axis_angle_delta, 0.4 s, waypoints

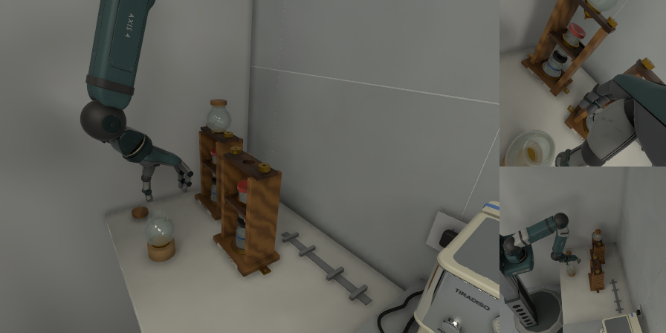R 423 35 198, 3 6 -100, 100 -4 3, 73, tips 15 3 124, 21 91 125, 4 91 125. Base. Camera 153 -530 540, 64 65 -41, 72 -69 4

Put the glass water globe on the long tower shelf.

position: -2.2 1.6 -3.0; rotation: -0.45 0.15 0.88 8.9; index: 0.0 0.0 0.0; middle: 0.0 0.0 0.0
base: 0.0 0.0 0.0
